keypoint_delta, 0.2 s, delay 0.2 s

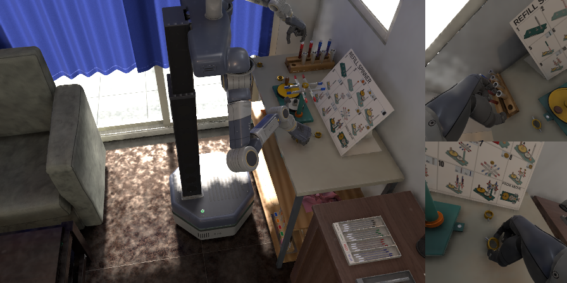R 381 1253 1111, 6 97 25, 97 0 -22, 17, tips 15 24 124, 15 68 125, 7 44 74, -10 41 65, -21 39 59. L 400 1047 1587, 0 100 0, -99 0 -15, 32, tips 15 -14 125, 15 -79 125, 6 -44 74, -10 -40 66, -21 -39 60. Base. Camera 2069, -1 75 66, 100 2 0

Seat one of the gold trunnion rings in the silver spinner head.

R504464499514499498482500506t502521494i503479494m500500495r500500495l501501496 L500500500496500499504500501t500500500i500500500m500500499r500500500l500500500 B500500500
